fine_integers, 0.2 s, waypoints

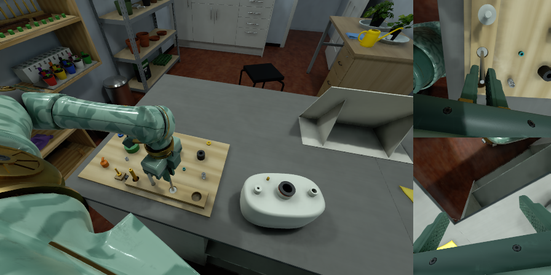R 305 -290 189, 0 0 -100, 0 100 0, 110. L 304 298 129, 0 0 -100, 99 16 0, 13. Base. Head 35 47. Camera 141 45 597, 56 39 -74, 57 -82 0
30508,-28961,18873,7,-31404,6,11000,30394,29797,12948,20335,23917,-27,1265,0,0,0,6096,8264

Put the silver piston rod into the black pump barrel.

30514,-28952,18874,8,-31407,6,11000,30420,29805,12969,20332,23914,-13,0,-1,3,0,6101,8254
